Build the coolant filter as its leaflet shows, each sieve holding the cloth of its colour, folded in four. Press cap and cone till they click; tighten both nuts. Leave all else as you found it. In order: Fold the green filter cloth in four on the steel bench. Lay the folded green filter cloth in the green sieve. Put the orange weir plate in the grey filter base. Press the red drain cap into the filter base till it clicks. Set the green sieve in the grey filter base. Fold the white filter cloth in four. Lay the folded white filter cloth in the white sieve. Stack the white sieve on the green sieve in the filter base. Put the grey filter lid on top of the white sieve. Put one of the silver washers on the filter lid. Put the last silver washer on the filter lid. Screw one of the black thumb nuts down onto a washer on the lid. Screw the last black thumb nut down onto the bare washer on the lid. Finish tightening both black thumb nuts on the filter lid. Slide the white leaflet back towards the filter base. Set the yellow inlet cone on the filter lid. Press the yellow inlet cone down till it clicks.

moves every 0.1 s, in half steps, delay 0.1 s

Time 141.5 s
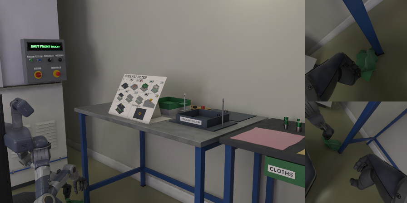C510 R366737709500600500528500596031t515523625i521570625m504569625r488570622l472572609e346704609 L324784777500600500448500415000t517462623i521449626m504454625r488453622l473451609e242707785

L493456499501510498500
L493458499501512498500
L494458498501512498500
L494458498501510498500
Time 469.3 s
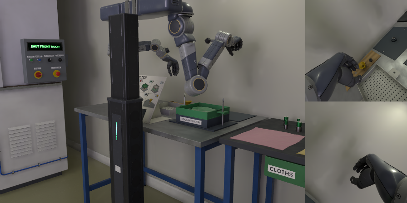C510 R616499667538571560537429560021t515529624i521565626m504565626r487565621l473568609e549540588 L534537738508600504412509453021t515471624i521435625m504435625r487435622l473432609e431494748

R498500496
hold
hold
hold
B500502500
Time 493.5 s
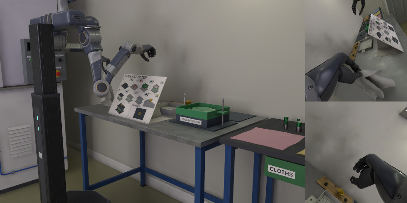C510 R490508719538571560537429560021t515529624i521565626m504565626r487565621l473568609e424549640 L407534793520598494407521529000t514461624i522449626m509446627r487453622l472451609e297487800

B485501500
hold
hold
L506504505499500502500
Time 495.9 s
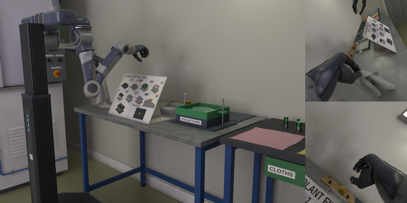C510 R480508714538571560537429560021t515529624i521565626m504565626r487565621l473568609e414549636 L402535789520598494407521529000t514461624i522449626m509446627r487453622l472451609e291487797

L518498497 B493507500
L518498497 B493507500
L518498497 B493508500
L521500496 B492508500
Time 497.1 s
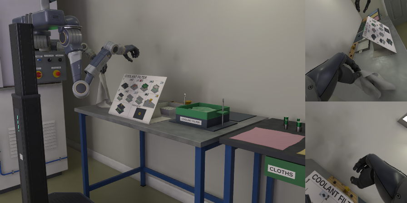C510 R465508715538571560538429560021t515529624i521565626m504565626r487565621l473568609e398549637 L402535789520598494407521529000t514461624i522449626m509446627r487453622l472451609e291484805

L529498495 B489511500
L531498497 B489511500
L531498497 B489512500
L531498497 B488512500
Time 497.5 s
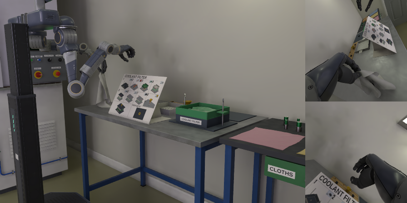C510 R458508715538571560538429560021t515529624i521565626m504565626r487565621l473568609e391549637 L402535789520598494407521529000t514461624i522449626m509446627r487453622l472451609e291484806

L531498497e532492505 B488512500
L532498495 B488512500
L532498495 B489513500
L534498496 B489513499
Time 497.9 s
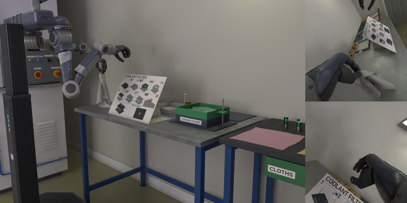C510 R450508716538571560538429560021t515529624i521565626m504565626r487565621l473568609e384549637 L402535788520598493407521529000t514461624i522449626m509446627r487453622l472451609e291483808

L532500498 B488512499
L531500497 B488512500
L531498494 B488512500
L532496495 B488512500
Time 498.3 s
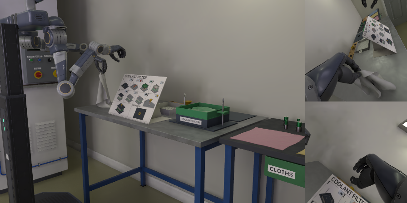C510 R442508716538571560538429560021t515529624i521565626m504565626r487565621l473568609e374549638 L402535788520598494407521530000t514461624i522449626m509446627r487453622l472451609e291484809

L531498497 B488512500
L531500497e534498496 B488512500
L531500497 B489512500
L531498497 B489512500
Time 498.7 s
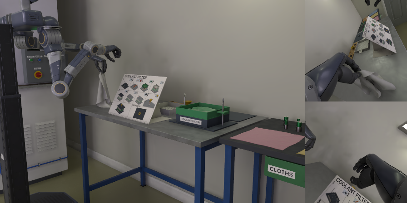C510 R435508716538571560538429560021t515529624i521565626m504565626r487565621l473568609e368549638 L402535788520598493407521530000t514461624i522449626m509446627r487453622l472451609e291484808

L530498498 B489512500
L528498497 B489512500
L527498496 B489511500
L527498496 B490510499
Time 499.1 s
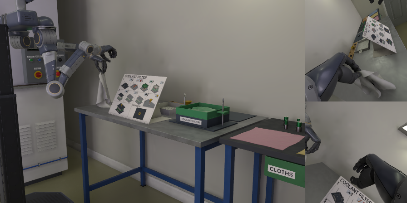C510 R428508717538571560538429560021t515529624i521565626m504565626r487565621l473568609e361549639 L402535789520598494407521530000t514461624i522449626m509446627r487453622l472451609e291484808

L527498496 B490510500
L528500497 B490510500
L525500497 B491510500
L522498498 B491510500
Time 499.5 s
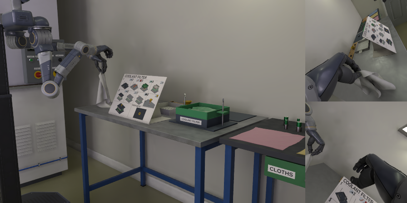C510 R422508717538571560538429560021t515529624i521565626m504565626r487565621l473568609e355549639 L402535788519598494407521530000t514461624i522449626m509446627r487453622l472451609e291485806

L522498498e526496490 B491509500
Re503500500 L521498496 B492508500
L518496497 B493508500
L520498498 B493508499
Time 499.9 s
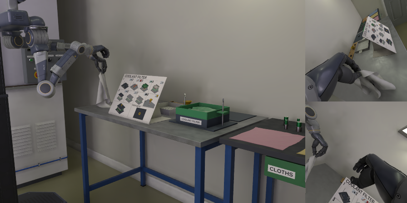C510 R416508718538571560538429560021t515529624i521565626m504565626r487565621l473568609e349549640 L402535788520598493407521530000t514461624i522449626m509446627r487453622l472451609e291485804

L520498498 B493507499
L515500497 B493507500
L512498497 B494506501
L510498498 B495506500
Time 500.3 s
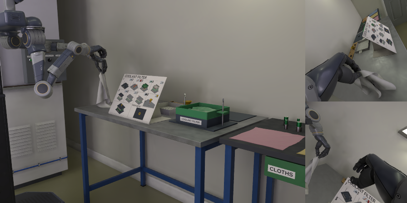C510 R411508718538571560538429560021t515529624i521565626m504565626r487565621l473568609e344549640 L402535788520598494407521530000t514461624i522449626m509446627r487453622l472451609e291486802

L511498499 B495505500
L511498499 B496504500
L508498499 B496504500
L508498496 B497504500
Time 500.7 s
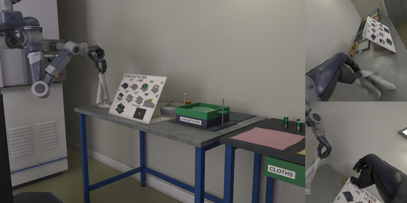C510 R409508718538571560538429560021t515529624i521565626m504565626r487565621l473568609e342549640 L402535788520598494407521530000t514461624i522449626m509446627r487453622l472451609e291486801

L504498498 B497503500
L501498498
L501498498 B498501500
hold
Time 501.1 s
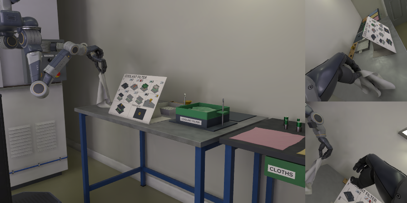C510 R407508718538571560538429560021t515529624i521565626m504565626r487565621l473568609e340549640 L402535788520598494407521530000t514461624i522449626m509446627r487453622l472451609e291486800

hold
L498498499
hold
hold
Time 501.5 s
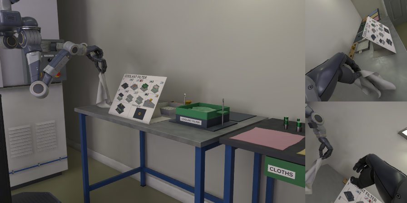C510 R407508718538571560538429560021t515529624i521565626m504565626r487565621l473568609e339549640 L402534788520598494407521530000t514461624i522449626m509446627r487453622l472451609e291486800

hold
hold
hold
hold
